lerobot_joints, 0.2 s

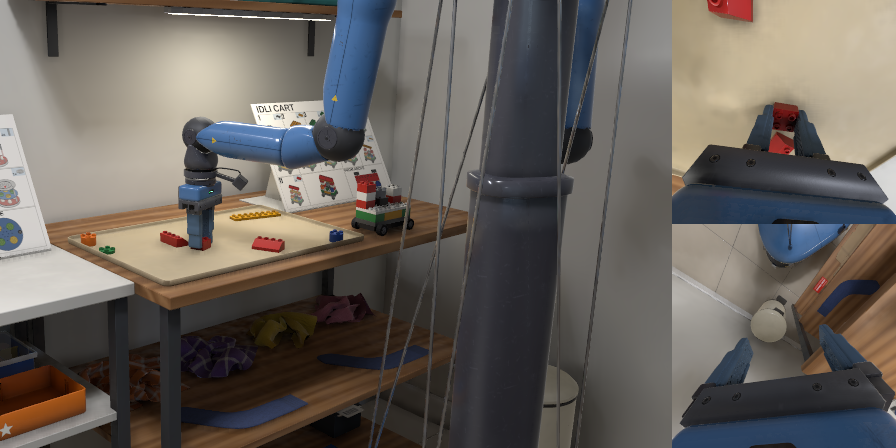R joints 20 -14 122 0 -108 0, 325 -303 115, 0 0 -100, 34 94 0, 94. L joints 42 2 89 0 -91 5, 352 461 23, 0 0 -100, -73 68 0, 31. Torso joints 815. Base. Camera -1282 786 487, 90 -35 -25, -35 -94 4
{"right_j1.pos": 19.8, "right_j2.pos": -14.2, "right_j3.pos": 121.7, "right_j4.pos": 0.1, "right_j5.pos": -107.5, "right_j6.pos": -0.1, "right_grip.pos": 100, "left_j1.pos": 41.9, "left_j2.pos": 1.8, "left_j3.pos": 89.1, "left_j4.pos": -0.2, "left_j5.pos": -91.1, "left_j6.pos": 4.9, "left_grip.pos": 33, "t1.pos": 815.2, "forward.pos": 0.0, "left.pos": 0.0, "turn_left.pos": 0.0}

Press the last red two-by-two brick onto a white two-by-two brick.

{"right_j1.pos": 19.8, "right_j2.pos": -14.3, "right_j3.pos": 121.7, "right_j4.pos": 0.1, "right_j5.pos": -107.5, "right_j6.pos": -0.1, "right_grip.pos": 100, "left_j1.pos": 41.9, "left_j2.pos": 1.8, "left_j3.pos": 89.2, "left_j4.pos": -0.2, "left_j5.pos": -91.3, "left_j6.pos": 4.9, "left_grip.pos": 0, "t1.pos": 815.2, "forward.pos": -0.1, "left.pos": 0.0, "turn_left.pos": 0.0}
